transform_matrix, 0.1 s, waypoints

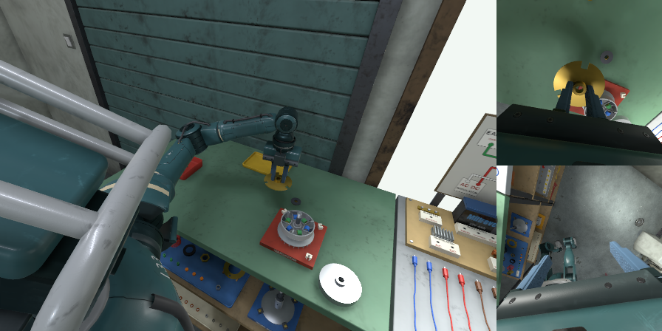R 384 -317 321, 0 0 -100, 0 -100 0, 110. L 432 433 145, 0 0 -100, 87 -49 0, 24. Base. Camera 202 -155 633, 17 80 -58, 98 -18 4
right matrix: 1.000 -0.002 0.001 0.384 -0.002 -1.000 -0.001 -0.317 0.001 0.001 -1.000 0.321; gripper: 0.110
left matrix: 0.485 0.874 0.003 0.432 0.874 -0.485 0.002 0.433 0.003 0.002 -1.000 0.145; gripper: 0.024
base: 0.000 0.000 0.000

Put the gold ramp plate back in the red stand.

right matrix: 1.000 -0.002 0.000 0.384 -0.002 -1.000 -0.001 -0.317 0.000 0.001 -1.000 0.322
left matrix: 0.730 0.683 0.002 0.437 0.683 -0.730 -0.002 0.402 0.000 0.002 -1.000 0.155; gripper: 0.000
base: 0.000 -0.001 0.001
